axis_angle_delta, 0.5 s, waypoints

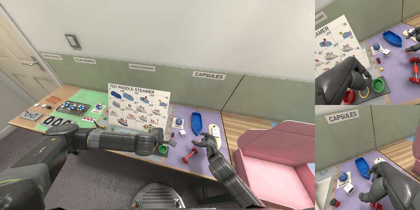R 365 -242 92, 60 44 -66, 60 -80 1, 40, tips 15 9 125, 15 84 126, 6 44 74, -10 40 66, -21 39 59. L 340 -29 105, -3 -22 -98, -99 15 0, 0, tips 15 -38 124, 18 -49 125, 6 -44 69, -10 -41 61, -21 -40 55. Base. Head -1 46. Camera 71 -2 677, 70 -1 -72, -1 -100 0

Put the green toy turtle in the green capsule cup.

right position: 0.0 0.0 0.0; rotation: -0.99 0.12 -0.03 0.1; gripper: 4.0; thumb: 0.0 0.0 0.0; index: 0.0 0.1 0.0; middle: 0.0 0.0 0.0; ring: 0.0 0.0 -0.1; little: 0.0 0.0 0.0
left position: 0.8 1.7 0.1; rotation: 0.04 -0.02 1.00 1.5; thumb: 0.0 0.0 -0.1; index: 0.0 -0.5 0.1; middle: 0.0 0.0 0.2; ring: 0.0 0.0 0.2; little: 0.0 0.0 0.2
